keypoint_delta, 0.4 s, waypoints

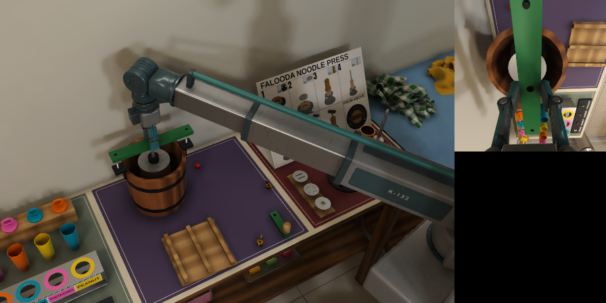R -200 975 948, 0 100 0, 48 0 -88, 34. Base. Camera 1234, 1 73 68, 100 -1 0

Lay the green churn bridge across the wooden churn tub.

R496502506516500470484500530 B500499500
